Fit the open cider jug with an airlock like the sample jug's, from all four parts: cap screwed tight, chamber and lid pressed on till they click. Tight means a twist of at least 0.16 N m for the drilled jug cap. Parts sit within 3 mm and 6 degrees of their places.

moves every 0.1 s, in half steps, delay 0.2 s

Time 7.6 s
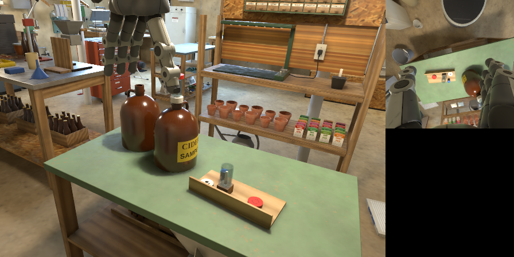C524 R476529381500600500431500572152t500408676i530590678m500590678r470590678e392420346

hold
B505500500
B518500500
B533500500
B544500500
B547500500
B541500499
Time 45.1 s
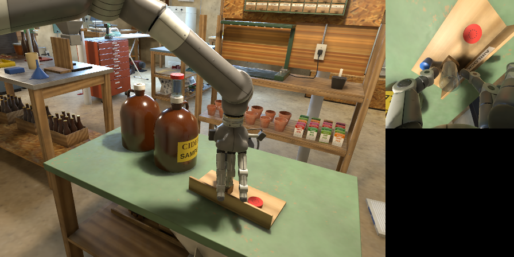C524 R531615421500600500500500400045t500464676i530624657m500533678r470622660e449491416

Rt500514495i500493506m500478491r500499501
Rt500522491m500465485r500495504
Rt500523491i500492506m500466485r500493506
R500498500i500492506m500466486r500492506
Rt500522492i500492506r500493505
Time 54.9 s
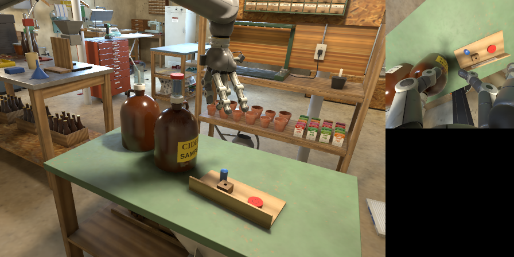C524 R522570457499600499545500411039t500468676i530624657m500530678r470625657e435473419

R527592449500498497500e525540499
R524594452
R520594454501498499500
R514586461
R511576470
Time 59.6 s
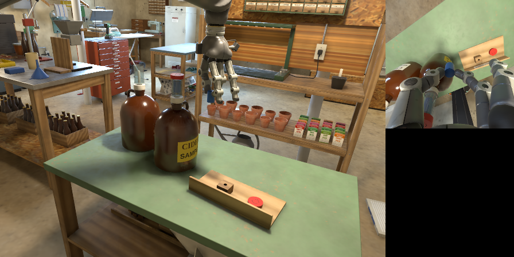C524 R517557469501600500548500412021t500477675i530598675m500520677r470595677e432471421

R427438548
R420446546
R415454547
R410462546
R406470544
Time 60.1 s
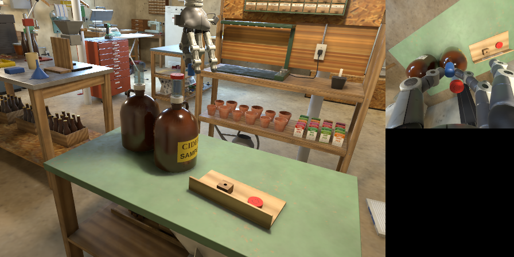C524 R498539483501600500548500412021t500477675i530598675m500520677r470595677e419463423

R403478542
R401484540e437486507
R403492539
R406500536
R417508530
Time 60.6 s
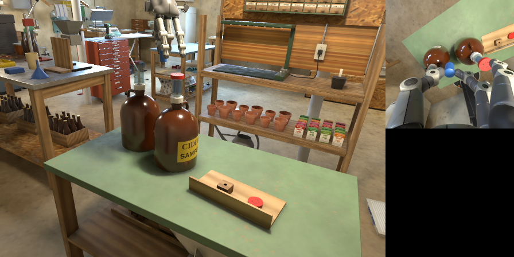C524 R471531495501600500548500412021t500477675i530598675m500520677r470595677e402456424

R432514522
R454520515
R476522508
R492514503
hold
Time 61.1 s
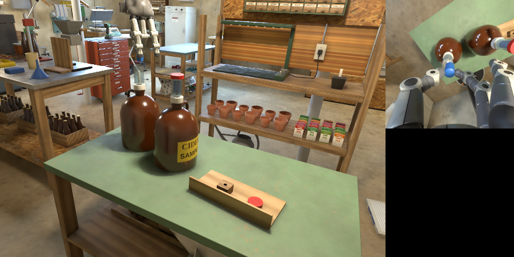C524 R451534502501600500548499412021t500477675i530598675m500520677r470595677e389455425

R499498499501500501500
hold
R500500500
R501502501t500506498i500499500m500492498
R503510500t500505498m500494498
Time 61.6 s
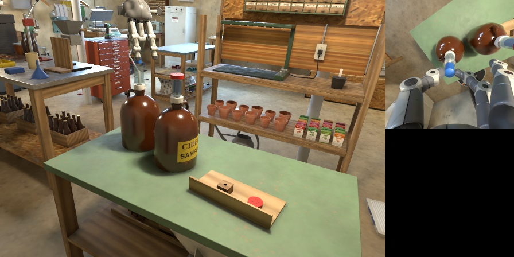C524 R449535502500600500548500412021t500477675i530598675m500520677r470595677e389455425

R503520500t500504499i500500499m500495499r500502499
R503526500t500503499i500503498m500496499r500505497
R501526499t500502499i500506497m500497499r500508496
R501522499t500501499i500508496r500509495
R500516500i500509495m500497499r500509495
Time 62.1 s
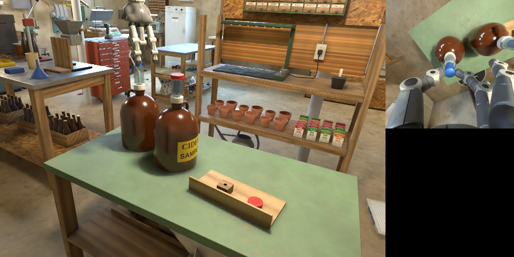C524 R450539503500600500548500412021t500477675i530597675m500521678r470596676e389456426

R500510500t500501500i500508495r500508495
Ri500507496r500507496
Ri500506497r500506496
Ri500504497
Ri500502498r500503498
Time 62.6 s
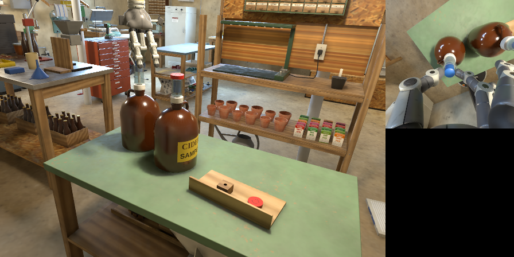C524 R450543503500600500548500412023t500476675i530609669m500521678r470609669e389457427

Ri500502498
Rt500501500i500501499m500499500r500501500
Rt500500499i500500501m500499500r500498501
Rt500498500m500502500r500498501
Rt500497500m500503500
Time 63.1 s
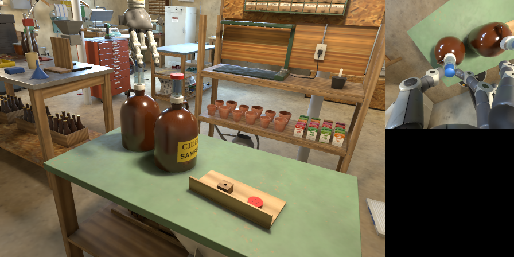C524 R450543503500600500548500412023t500475676i530614665m500521678r470614666e389457427

Rt500496500i500498501m500504500
Rt500493500i500502498m500507500r500504497
Ri500507494m500506500r500508494
Ri500510492r500510493
Ri500509493r500508494
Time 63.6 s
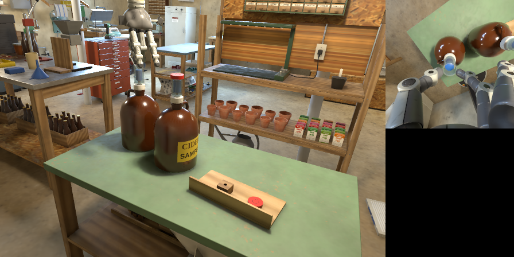C524 R450543503500600500548500412031t500472676i530612667m500526678r470612666e389457427

Ri500506495m500501500r500505496
Rr500502498
Rr500505496
Ri500502498
Ri500504497r500503497
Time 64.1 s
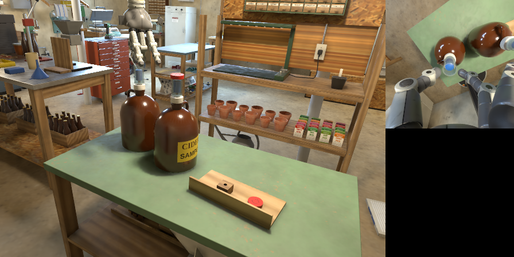C524 R450543503500600500548500412039t500467676i530623659m500530678r470621661e389457427

hold
R503492494t500492500i500502498m500508500
R506480484499500499500
R514474464
R523476445500498500500
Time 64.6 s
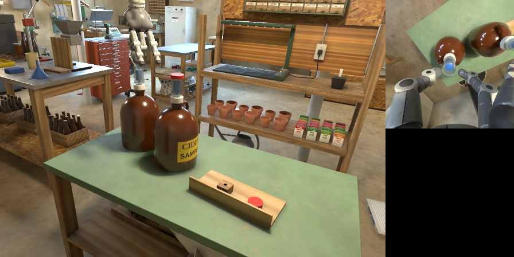C524 R450543502500600500548500412042t500466676i530625657m500531678r470624657e389457426

R532486426500496500500
R539496412499494501500
R545504406499494501500e505464467
R548512406500494500500
R546520410499494499500
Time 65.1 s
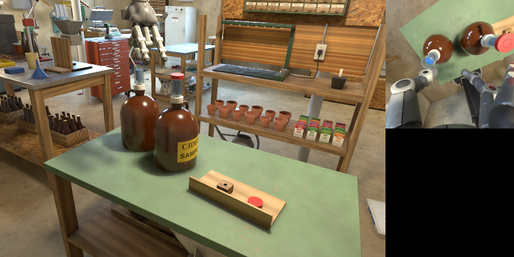C524 R457538485500600500551500414055t500460676i530625657m500538678r470625657e389446418

R549526413499494499500
R552532412497492500500
R555536415497492500500
R555540421500492500500
R556544424500492500500
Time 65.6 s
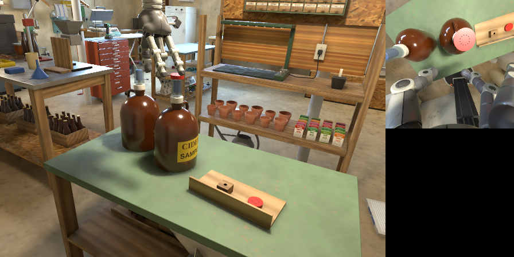C524 R471544460500600500557500418055t500460676i530625657m500538678r470625657e394439410

R559548426499492499500
R562552432500492500500
R563556436500492500500
R566558439500492497500
R567558444500492497500
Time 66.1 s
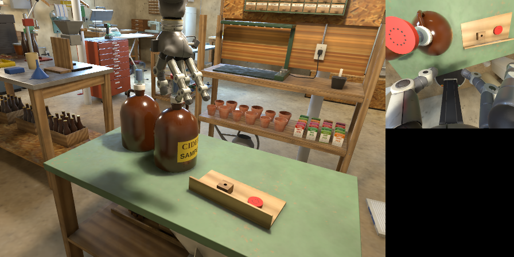C524 R487557439499600500563500423055t500460676i530625657m500538678r470625657e407441409

R565560449500492500500
R570562450500492500500
R573564455501492499500e568550502
R572564460501492499500
R572564462501494499500
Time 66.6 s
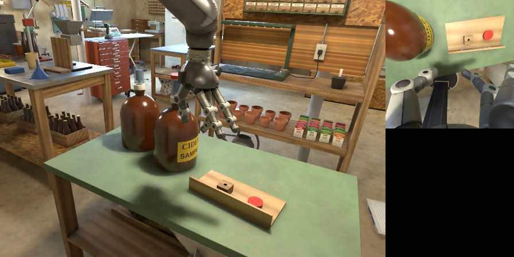C524 R506574424499600499570500428055t500460676i530625657m500538678r470625657e426451410

R576566466501494499500
R578566468500494497500
R576566472501494496500
R575566476503496497500
R575568479501498499500
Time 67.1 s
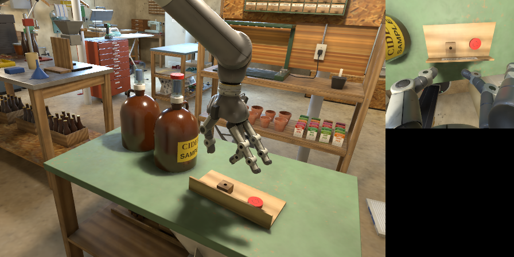C524 R527593413499600499575500433055t500460676i530625657m500538678r470625657e446469408

R575568479
R564564485
R552556490
R539546495
R523536499
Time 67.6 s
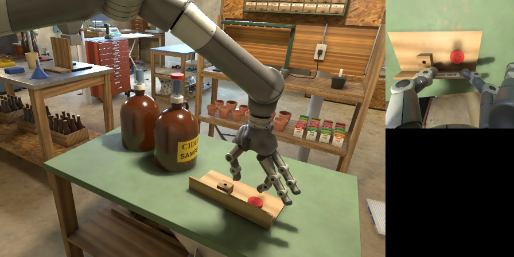C524 R547612407499600499576500435055t500460676i530625657m500538678r470625657e463493400

R511524502
hold
hold
R500498500
hold
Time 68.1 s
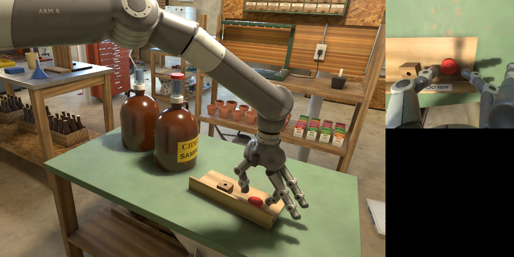C524 R553621406500600499576500435055t500460676i530625657m500538678r470625657e467504396

hold
R499508501
R499516504500498500500
R500520503
R501518501
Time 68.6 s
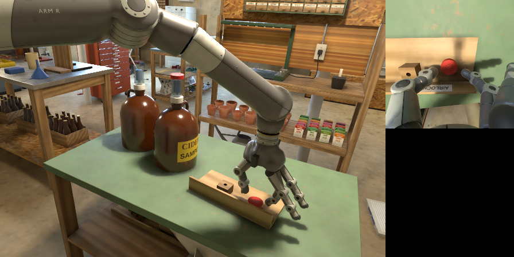C524 R553622407500600499576500435055t500460676i530625657m500538678r470625657e467504396

R500516500
R499514499
hold
hold
hold
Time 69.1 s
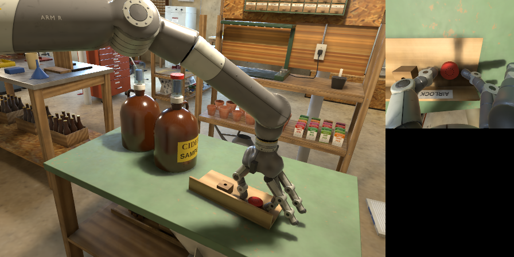C524 R553626407500600499577500436055t500460676i530625657m500538678r470625657e468508396

hold
R500498500t500504500m500496500
Rt500512500m500488500
R500498500m500488500
Rt500501500m500497499
Rt500502499i500495504m500495498r500495504
Ri500493506m500494498r500493506
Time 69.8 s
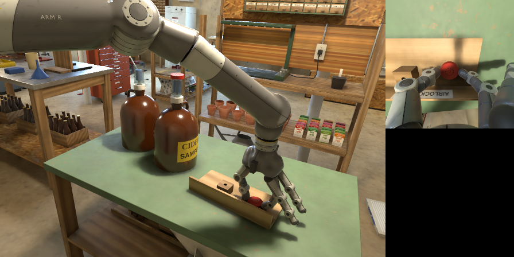C524 R553626407500600500577500436041t500467676i530625657m500531679r470625657e468508396

Rt500505499i500493506m500493499r500493506
Ri500492506m500494499r500492506
R500498500i500492506r500492506
R499488504i500492505r500492506
R496474513i500493505r500492505
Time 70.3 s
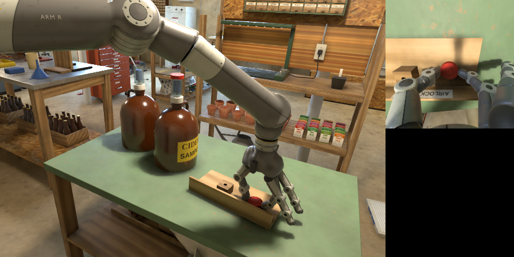C524 R553626407500600500577500436040t500466676i530616664m500530678r470616664e468508396

R493460526
R489452542i500496503
R485442559
R481434566i500499500r500499501
R477430573
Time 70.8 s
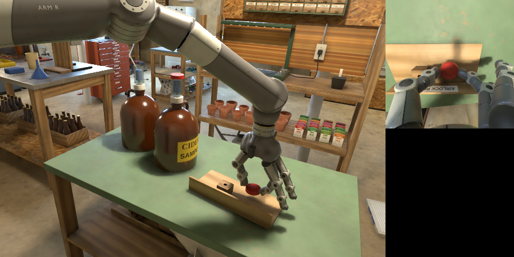C524 R551616414500600500576500436040t500466676i530607670m500530678r470606670e465502399

R475430575
R474430574i500499500
R472428572
R471428571
R468428571e469478526
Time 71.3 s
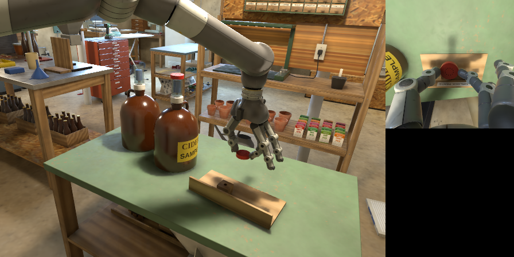C524 R544596434500600500576499436040t500466676i530606671m500530678r470605671e457492407

R465428568e466478526
R462428568
R459428566
R456428563
R452428562
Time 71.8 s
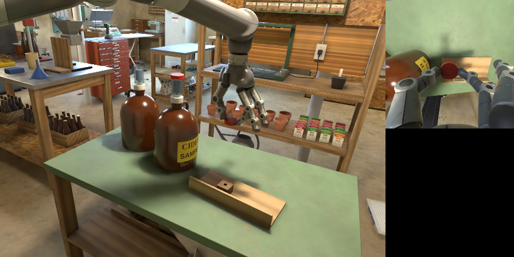C524 R535576454501600500576499436040t500466676i530605671m500530678r470605671e448484414

R449430559
R443432557
R440434554
R435438551
R429442552
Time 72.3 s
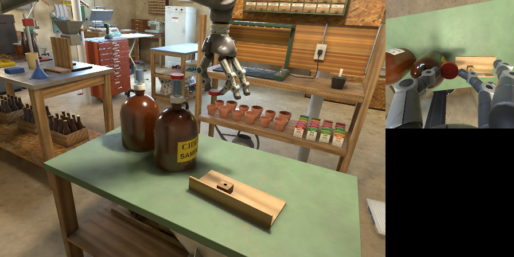C524 R520556471500600500576499436040t500466676i530605671m500530678r470605671e438475419

R425446551
R420450546
R414456544
R411462541
R408468539
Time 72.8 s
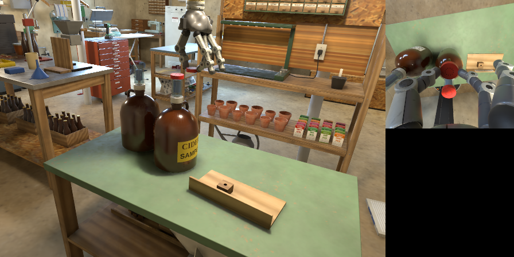C524 R499541484500600500576500436040t500466676i530605671m500530678r470605671e424466422

R406476539e435478509
R403484536
R401494535
R403502533
R408512530
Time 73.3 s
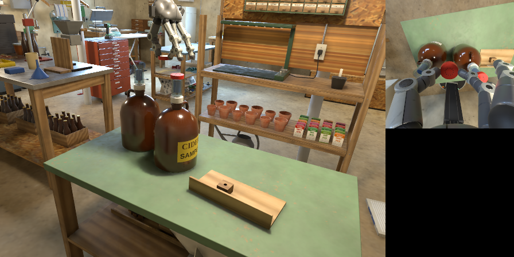C524 R473534495500600500576500436040t500466676i530605671m500530678r470605671e406458424

R421518525
R439524520
R460526512
R478524507
R492514503
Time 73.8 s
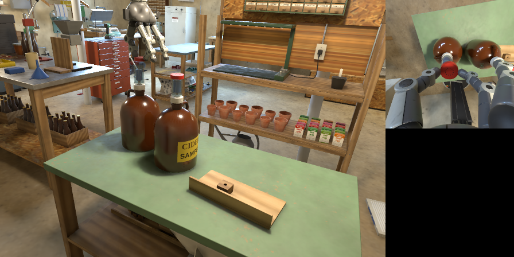C524 R451539502500600499577499436040t500466676i530605671m500530678r470605671e392455425

hold
R501500499
hold
hold
R501504499
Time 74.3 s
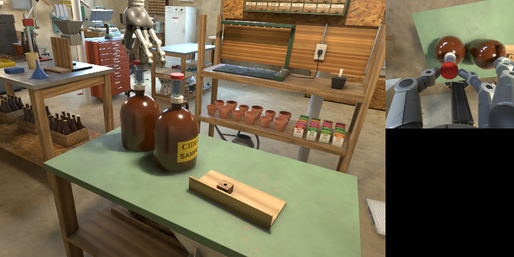C524 R449542503500600499577500436040t500466676i530605671m500530678r470605671e390456426

R504508496
R503512497
R501512499
R500512500
R500510500
R499506499
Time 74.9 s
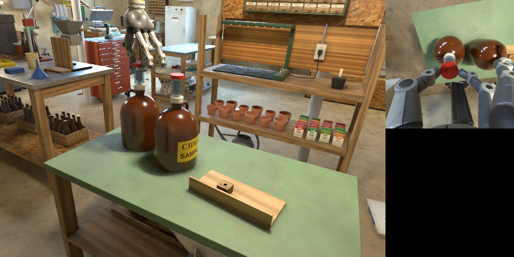C524 R450544502500600499577500436040t500466676i530605671m500530678r470605671e390456426

hold
hold
R500508500
R500512500
R500514500
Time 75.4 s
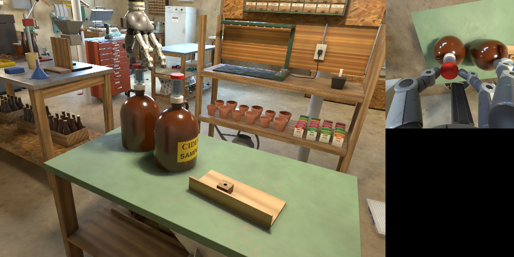C524 R450545502500600500577500436040t500467676i530605671m500530678r470605671e390456426

R500516500
R500514500
hold
hold
Rt500509498i500502499m500485497r500502499
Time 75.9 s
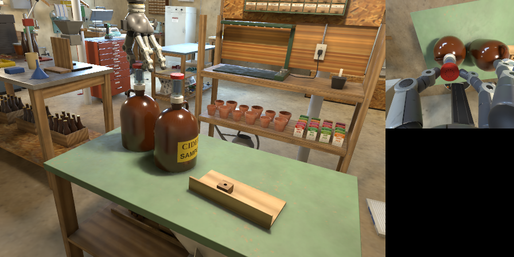C524 R450547502500600500577500436041t500467676i530605671m500531678r470605671e390457426

R501508499t500518495i500501500m500473491r500501499
R501512499t500524492i500497502m500464486r500497501
R500516500t500524492i500493504r500495503
R500518500t500524492i500492504r500493504
R500518500i500493503r500492504
R500518500i500495502r500495502
R500516500i500497502r500496502
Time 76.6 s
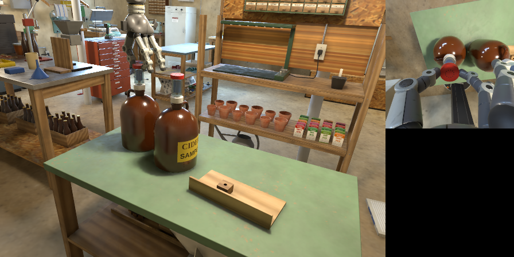C524 R450547502500600500577500436038t500468675i530600673m500529677r470602673e390457427

R500510500
R500504500
R500498500
R500494500
R500494500
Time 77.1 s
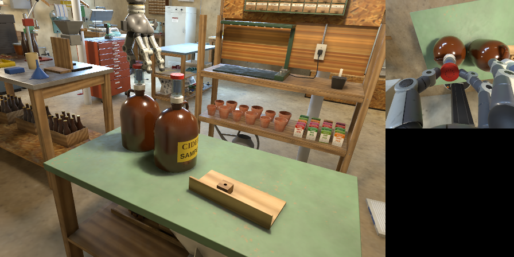C524 R450547502500600500577500436038t500468675i530596676m500530677r470596676e390457426

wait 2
Rt500512497m500481495
Rt500499500m500499500
Rt500498500m500501500
Rt500497500m500502500
Rt500497500m500503500
Rt500492500i500508496m500508500r500508496
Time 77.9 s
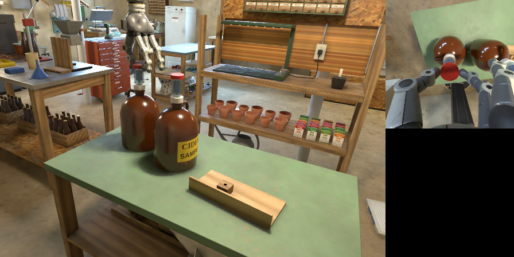C524 R450546502500600499577500436043t500466675i530596676m500532678r470596676e390457426

Rt500493500i500517491m500508499r500517490
Ri500520487r500522486
Ri500519487m500503500r500516489
Ri500511491r500513490
R500492497t500491500i500509492m500508500r500509493
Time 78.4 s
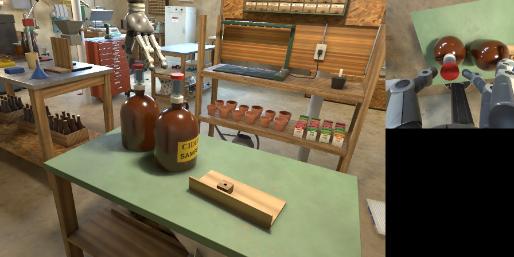C524 R450546502500600500577500436058t500459675i530613667m500540678r470613666e390457426

R500478497t500483500i500505496m500516500
R497462492t500480500i500505496m500519500
R492450482i500503497
R484450464i500505496m500507500e474460472
R476458443e462448458
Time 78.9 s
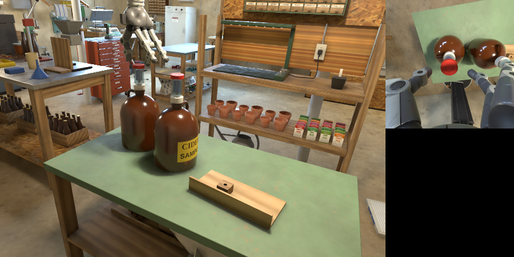C524 R449540501500600500577500436090t500443676i530621660m500556678r470624657e390455425

R468470428
R466482421
R469490426
R474496436
R478500447
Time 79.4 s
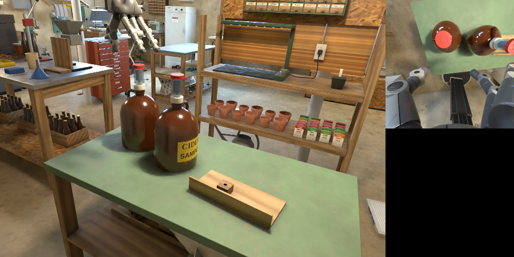C524 R442531483500600501577500436100t500438675i530624657m500560678r470624657e381440411

R482500460
R490500475
hold
hold
R500500500
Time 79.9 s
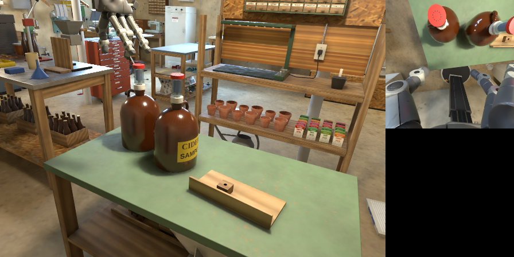C524 R437531472500600500577500436100t500438675i530624657m500560678r470624657e377431400

hold
hold
hold
hold
hold
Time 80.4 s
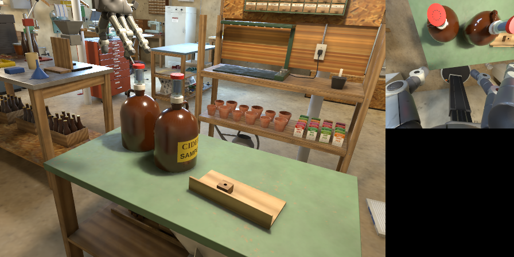C524 R437531472500600500577500436100t500438675i530624657m500560678r470624657e377431400

hold
hold
hold
hold
hold
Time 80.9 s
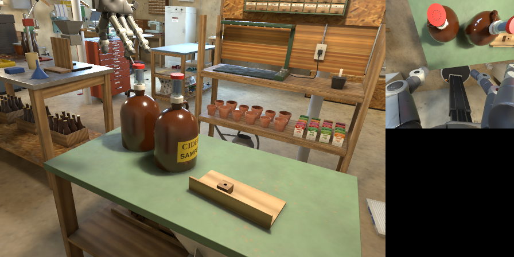C524 R437531472500600499577500436100t500438675i530624657m500560678r470624657e377431401

done
